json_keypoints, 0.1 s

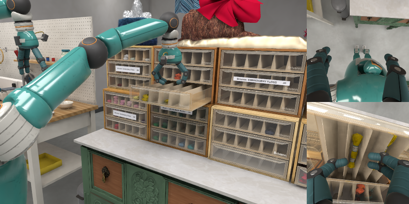R 616 -315 1233, 19 4 -98, -25 97 -1, 43, tips 0 -31 129, 12 29 130, -12 29 130. L 299 89 1281, 13 0 -99, 0 -100 0, 126, tips 0 75 145, 12 -74 147, -12 -74 147. Camera -201 -775 1391, 81 54 -24, 56 -83 1
{"right": {"points": [592.5, -320.0, 1350.4, 623.5, -345.8, 1233.1, 607.5, -284.9, 1232.4], "thumb": [0.0, -30.9, 129.4], "index": [11.5, 29.2, 130.3], "middle": [-11.5, 29.0, 130.3]}, "left": {"points": [283.5, 89.0, 1400.0, 299.4, 16.3, 1280.9, 299.4, 162.4, 1281.2], "thumb": [0.0, 75.1, 145.4], "index": [11.5, -74.1, 146.5], "middle": [-11.5, -74.1, 146.5]}}

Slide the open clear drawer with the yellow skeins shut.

{"right": {"points": [573.2, -322.1, 1361.5, 610.1, -347.9, 1245.8, 595.8, -286.3, 1244.8], "thumb": [0.0, -30.5, 129.4], "index": [11.5, 29.4, 130.2], "middle": [-11.5, 29.1, 130.2]}, "left": {"points": [283.0, 89.2, 1400.2, 299.0, 16.4, 1281.1, 299.0, 162.5, 1281.4]}}
